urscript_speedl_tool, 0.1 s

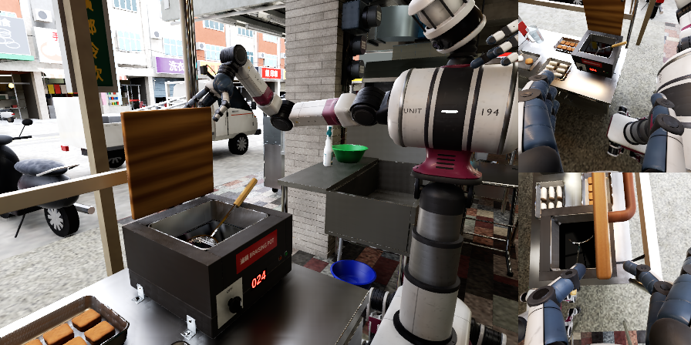R -164 64 987, -34 82 -46, -80 0 60, 51, tips 0 -35 145, 23 102 130, 0 33 147, -23 101 131. L 465 -68 645, -78 56 26, 36 8 93, 126, tips 0 76 145, 23 -74 147, 0 -74 147, -23 -74 147. Camera 542, 0 25 97, 100 2 0

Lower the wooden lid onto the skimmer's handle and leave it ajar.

speedl(in_tool([0.061, -0.003, 0.040, 0.00, 0.00, 0.00]), a=5) # right
rq_move(150) # right
set_thumb([0.000, 0.000, 0.000]) # right
set_index([0.000, 0.000, 0.000]) # right
set_middle([0.000, 0.000, 0.000]) # right
set_ring([0.000, 0.000, 0.000]) # right
speedl(in_tool([0.000, 0.000, 0.000, 0.00, 0.00, 0.00]), a=5) # left
rq_move(0) # left
set_thumb([0.000, 0.000, 0.000]) # left
set_index([0.000, 0.000, 0.000]) # left
set_middle([0.000, 0.000, 0.000]) # left
set_ring([0.000, 0.000, 0.000]) # left
